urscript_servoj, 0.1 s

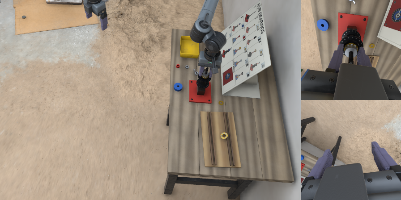R joints 29 -8 -14 65 2 -96 15, 578 -93 1096, 0 0 -100, 0 -100 0, 94. L joints 8 -8 26 83 72 -79 120, 362 404 978, 0 0 -100, -60 80 0, 35. Torso joints 736. Base. Camera 1227 813 2153, -41 -35 -84, -70 72 5
servoj([0.5102, -0.1382, -0.2479, 1.1398, 0.0295, -1.6668, 0.2539]) # right
rq_move(0) # right
servoj([0.1393, -0.1319, 0.4612, 1.4448, 1.2536, -1.3847, 2.0861]) # left
rq_move(160) # left
set_torso([0.736])
set_base([0.000, 0.000, 0.0000])

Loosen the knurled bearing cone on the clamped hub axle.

servoj([0.1340, -0.1268, 0.4556, 1.4465, 1.2418, -1.3916, 2.0673]) # left
set_base([0.000, 0.000, 0.0001])
